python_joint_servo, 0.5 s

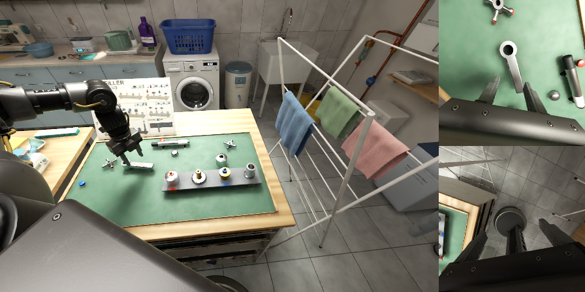R joints 159 38 -144 143 -50 29 -155, 340 -300 325, 0 0 -100, -42 -91 0, 110. L joints 105 78 -120 106 -75 -1 16, 388 547 103, 0 1 -100, 98 -19 0, 50. Torso joints 812. Base. Camera 123 34 649, 63 29 -72, 42 -91 0
right.servo_j([2.774, 0.658, -2.521, 2.494, -0.873, 0.501, -2.705])
right.gripper.move(0.110)
left.servo_j([1.837, 1.356, -2.093, 1.852, -1.309, -0.022, 0.285])
left.gripper.move(0.050)
torso.move(0.812)
base.move(0.000, 0.000, 0.000)

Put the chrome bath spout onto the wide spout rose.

left.servo_j([1.833, 1.365, -2.131, 1.777, -1.268, -0.011, 0.570])
